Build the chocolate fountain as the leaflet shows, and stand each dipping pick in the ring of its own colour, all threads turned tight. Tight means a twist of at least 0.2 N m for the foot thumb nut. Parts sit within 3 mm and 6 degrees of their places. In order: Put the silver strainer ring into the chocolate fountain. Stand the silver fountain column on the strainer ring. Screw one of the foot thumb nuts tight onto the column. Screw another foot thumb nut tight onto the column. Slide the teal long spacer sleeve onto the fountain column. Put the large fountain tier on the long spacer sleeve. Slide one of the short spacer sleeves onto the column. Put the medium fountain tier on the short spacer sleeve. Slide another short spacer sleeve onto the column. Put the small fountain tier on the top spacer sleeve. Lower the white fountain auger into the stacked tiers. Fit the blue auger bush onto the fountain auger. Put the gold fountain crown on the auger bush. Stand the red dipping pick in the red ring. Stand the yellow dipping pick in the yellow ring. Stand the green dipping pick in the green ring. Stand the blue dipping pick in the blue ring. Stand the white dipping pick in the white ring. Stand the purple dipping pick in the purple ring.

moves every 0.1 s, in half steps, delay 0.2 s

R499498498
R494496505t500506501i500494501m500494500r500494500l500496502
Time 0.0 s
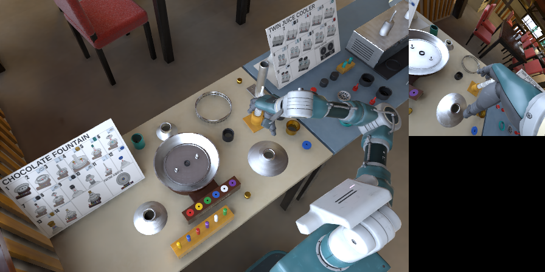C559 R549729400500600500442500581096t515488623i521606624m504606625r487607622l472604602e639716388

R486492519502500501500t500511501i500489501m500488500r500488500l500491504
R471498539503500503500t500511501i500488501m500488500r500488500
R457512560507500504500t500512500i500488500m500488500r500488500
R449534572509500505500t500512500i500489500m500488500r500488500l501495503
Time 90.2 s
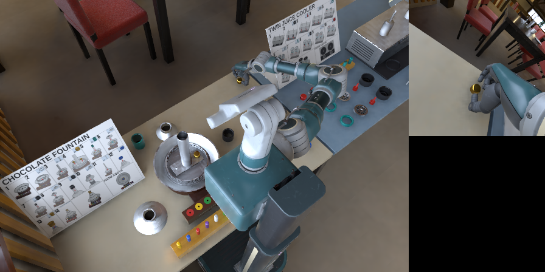C559 R541801506495600496442500581018t517524607i517570608m506543574r490540566l478539559e614723436

Rt499496499i500499499
Rt500498498i501496497m500500497r500500498l501500498
Rt500501498i501494497r500500497
Rm500500497l501501497
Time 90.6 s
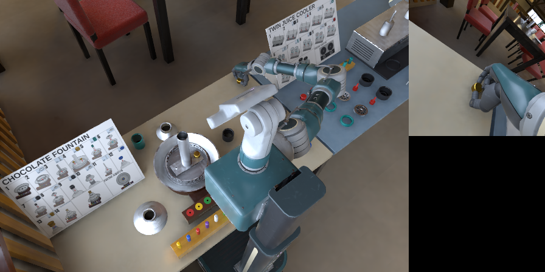C559 R540803506495600496442500581012t517527607i517565608m506543574r490540566l478539559e613723436

Rt501506498i501495499m500500497r500500497
Ri501494499m500500497r500500497l501501498
Ri501493498m500500497l500500498
R499500498m500500497r500500497l500500498
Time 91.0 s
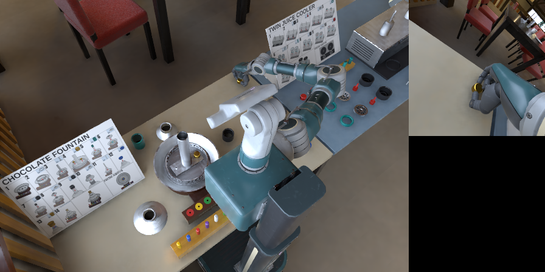C559 R541803506495600496442500581010t517528606i518564607m506543570r490540562l479540556e613723436

R499492498m500500497l500500498
R499476498
R497450497500496500500m500500497r500501498l500501498
R495424494500488500500
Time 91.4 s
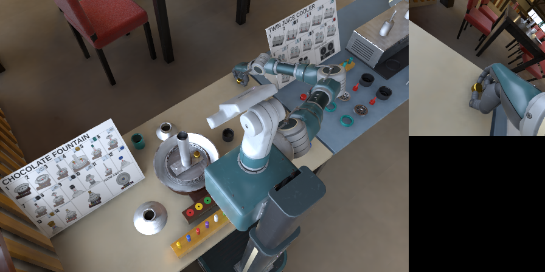C559 R540802506495600496442500581010t518528607i518564608m506543566r490540559l479540554e614723436

R490404493500478500500
R477394487500470500500m500501499r500501498l500501499
R467396479500464500500
R456404472500462500500
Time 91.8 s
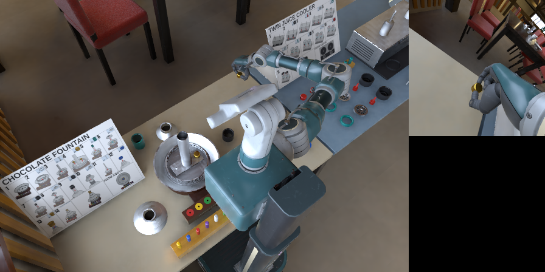C559 R539786506495600496433500575010t518528607i518564608m506543564r490541558l478541552e616718435

R451416468500460500500t499504498m500501499r500502499
R447428463498460499500e475488520
R443440460498460499500
R442448457500462500500
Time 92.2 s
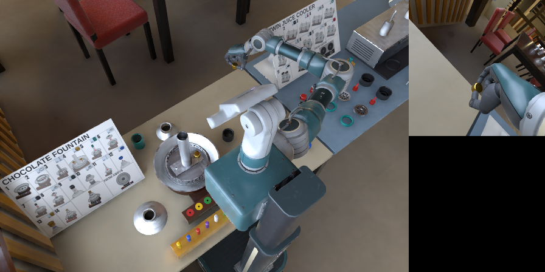C559 R532770501496600495418500557011t518528607i518564608m506545563r490542556l478542551e615716436

R441458453500462500500
R444464451500462500500
R444468451498460499500
R446474450498460499500
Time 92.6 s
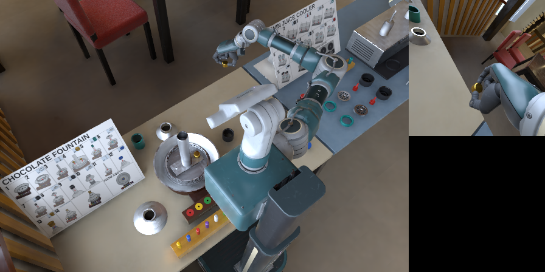C559 R520759493498600494405500532011t517529607i518564608m506545562r490543556l478542551e609715440

R447478448499462502500
R447480448499462502500
R449482447500462500500
R449486447498460499500
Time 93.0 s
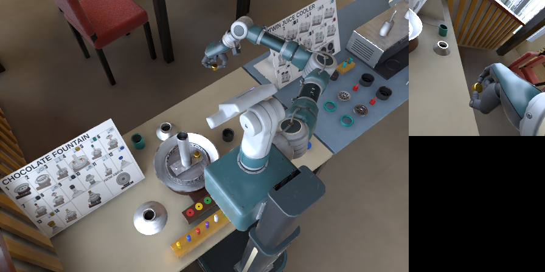C559 R509754483500600493400500504011t517529607i518564608m506545562r490543556l478542551e601716444

R452490446500460500500e453500517
R452492444500462500500e451498516
R455492442500462500500
R457494443498462499500
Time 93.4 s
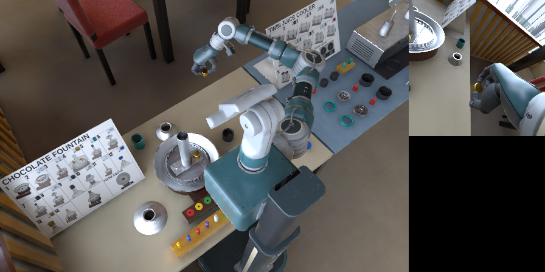C559 R498751473502600493403500476011t517529607i518564608m506545562r490543556l478542551e592716448

R459496444498462499500
R459498442500460500500
R460500440500460500500
R460500440500462500500
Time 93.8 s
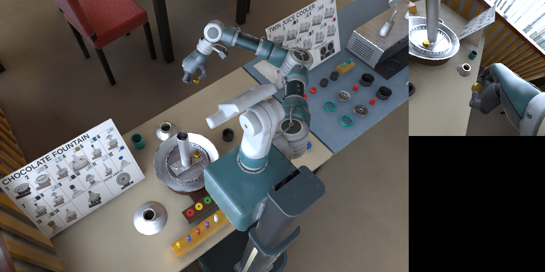C559 R489750462504600494413500451011t517529607i518564608m506545562r490543556l478542551e582717451

R460502438500462500500e446500505
R463502436500462500500
R465504437500460500500
R465506435498460499500
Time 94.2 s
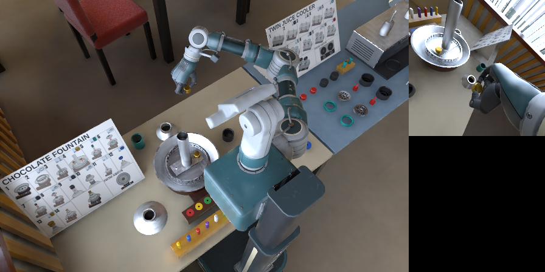C559 R481750450505600495430500429011t517529607i518564608m506545562r490543556l478542551e570718452

R466508433498462499500
R468508432500462500500
R469508430500462500500
R470510428500460500500e436502489
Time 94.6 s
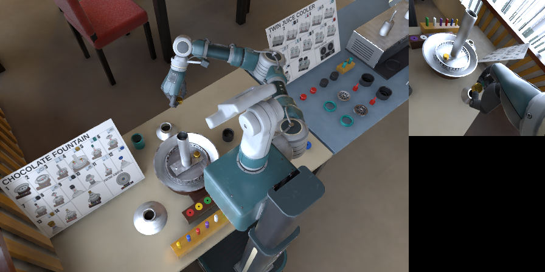C559 R473752435507600496455500411011t517529607i518564608m506545562r490543556l478542551e555720452

R473512425500462500500
R475514423500462500500
R476518420500462500500
R477520418500460500500
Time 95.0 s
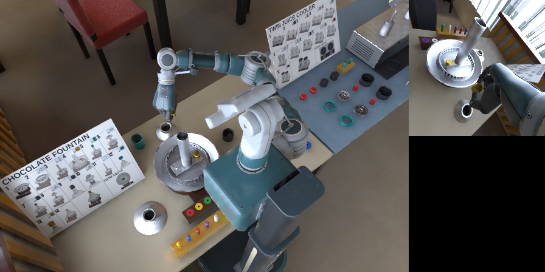C559 R468754423507600499479500402011t517529607i518564608m506545562r490543556l478542551e545720450

R481522413500460500500
R486526410500462500500
R491532405500462500500e443516468
R499540401498462499500e445518467
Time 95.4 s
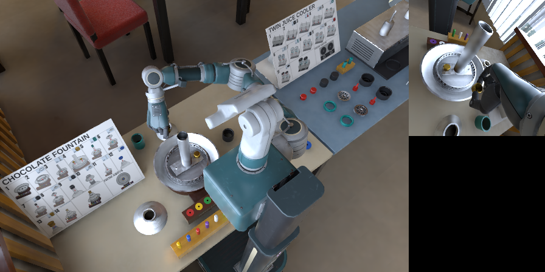C559 R463758407507600501507500400011t517529607i518564608m506545562r490543556l478542551e532723445

R509548409498464501500
R521556423499468502500
R528554450500476500500
R528542477500484500500
